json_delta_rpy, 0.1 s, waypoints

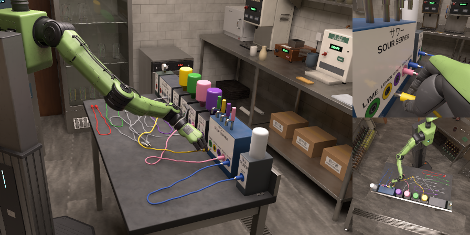R 289 -730 77, 30 -44 -85, -62 -77 17, 4, tips 15 33 124, 16 58 126, 6 45 62, -10 43 56. Base. Camera -977 -1147 845, 83 37 -42, 42 -91 4

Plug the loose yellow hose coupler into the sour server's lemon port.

{"arm": {"position": {"x": 0.6, "y": -0.6, "z": 0.5}, "rotation": {"roll": -0.3, "pitch": 0.1, "yaw": 0.2}, "grip": 0.00, "thumb": {"thumb_x": 0.0, "thumb_y": 10.2, "thumb_z": -3.0}, "index": {"index_x": 1.3, "index_y": -9.9, "index_z": -3.3}, "middle": {"middle_x": 0.2, "middle_y": -1.0, "middle_z": 1.3}, "ring": {"ring_x": 0.1, "ring_y": -1.7, "ring_z": 1.5}}, "base": {"forward": -0.1, "left": 0.0, "turn_left": 0.0}}
